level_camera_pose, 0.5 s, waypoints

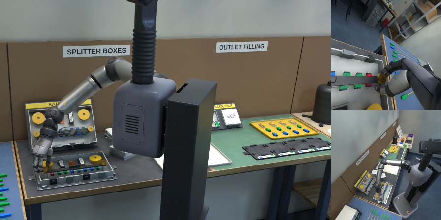R -399 807 1440, 0 100 0, -34 0 -94, 31, tips 11 16 104, 20 61 106, 5 60 106, -9 35 51. Base. Camera 857, 2 36 93, 100 -6 0
R400702610500600500466500406031t500500500i500500500m500500500r500500500 B500500500

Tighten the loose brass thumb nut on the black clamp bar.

R400702610500600500486500401005t502511499i500490499m500491498r501499505
